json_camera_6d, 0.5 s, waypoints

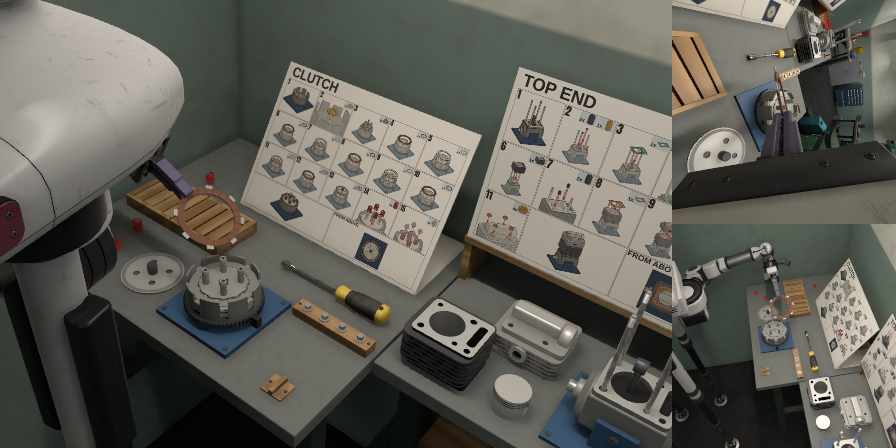R -256 -55 1199, 71 71 -3, 42 -46 -78, 2. Base. Camera 1643, 6 -80 -59
{"arm": {"position": [-0.256, -0.055, 1.199], "rotation": [0.567, -0.539, 0.622, 0.423, -0.458, -0.782], "gripper": 0.002}, "base": [0.000, 0.000, 0.000]}

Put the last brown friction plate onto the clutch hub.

{"arm": {"position": [-0.228, 0.025, 1.161], "rotation": [0.611, -0.435, 0.662, 0.204, -0.722, -0.662], "gripper": 0.000}, "base": [0.000, 0.000, 0.000]}
